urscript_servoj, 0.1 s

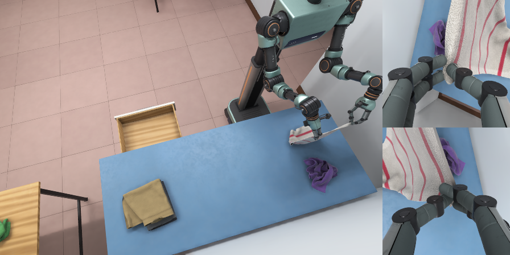R joints 28 -6 99 13 -99 17, 624 -126 1191, 44 33 -83, 89 -25 38, 0, tips 0 0 143, 12 -1 146, -12 16 145. L joints 28 -9 99 11 -99 12, 622 114 1191, 44 -34 -83, -90 -16 -41, 0, tips 0 9 145, 12 -7 147, -12 -8 148. Torso joints 939. Base. Camera 836 -882 2301, -39 10 -91, 31 95 -4
servoj([0.4914, -0.1124, 1.7278, 0.2314, -1.7246, 0.2999]) # right
rq_move(255) # right
set_thumb([0.000, 0.000, 0.143]) # right
set_index([0.012, -0.001, 0.146]) # right
set_middle([-0.012, 0.016, 0.145]) # right
servoj([0.4900, -0.1498, 1.7268, 0.1958, -1.7277, 0.2057]) # left
rq_move(255) # left
set_thumb([0.000, 0.009, 0.145]) # left
set_index([0.012, -0.007, 0.147]) # left
set_middle([-0.012, -0.008, 0.148]) # left
set_torso([0.939])
set_base([0.000, 0.000, 0.0000])

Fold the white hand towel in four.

servoj([0.4883, -0.1129, 1.7425, 0.2302, -1.7226, 0.3073]) # right
set_thumb([0.000, 0.009, 0.138]) # right
set_index([0.012, -0.010, 0.141]) # right
set_middle([-0.012, 0.011, 0.143]) # right
servoj([0.4907, -0.1504, 1.7367, 0.1945, -1.7284, 0.2143]) # left
rq_move(254) # left
set_thumb([0.000, -0.005, 0.138]) # left
set_index([0.012, 0.004, 0.141]) # left
set_middle([-0.012, 0.006, 0.141]) # left
set_base([0.000, 0.000, 0.0001])
